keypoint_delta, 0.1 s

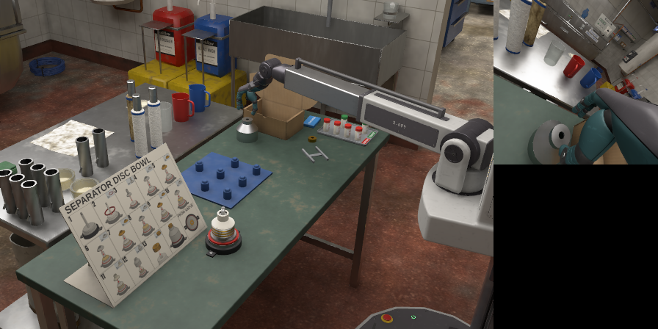R 10 946 2051, 0 100 0, -69 0 72, 60, tips 15 10 122, 24 85 123, 6 85 123, -9 31 78, -18 32 70. Base. Camera 1077, 1 51 86, 100 -1 0

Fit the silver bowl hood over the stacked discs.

R501509500497500503504500497t500500500i500500500m500500500r500500499l500500501
